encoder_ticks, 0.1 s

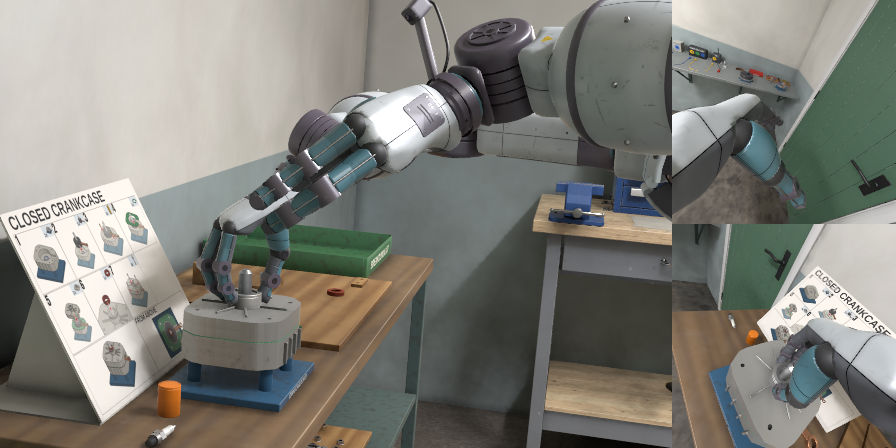R joints 116 32 -91 107 64 -57 46, 727 80 1003, 0 6 -100, 80 60 4, 34, tips 22 31 153, 34 84 154, 8 86 154. L joints 78 114 -41 138 49 -78 153, 533 591 1236, 79 4 -61, 8 -100 3, 119, tips 21 14 152, 30 -130 154, 6 -130 154. Torso joints 440. Base. Camera 272 1553 1380, 21 -96 -17, -97 -23 7
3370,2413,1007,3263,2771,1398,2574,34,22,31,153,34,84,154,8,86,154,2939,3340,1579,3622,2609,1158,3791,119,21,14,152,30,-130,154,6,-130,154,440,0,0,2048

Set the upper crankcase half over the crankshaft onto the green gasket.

3367,2412,1005,3259,2770,1399,2576,10,23,38,152,33,82,154,9,82,153,2936,3335,1581,3618,2609,1155,3789,119,21,13,152,30,-130,154,6,-130,154,439,0,0,2048
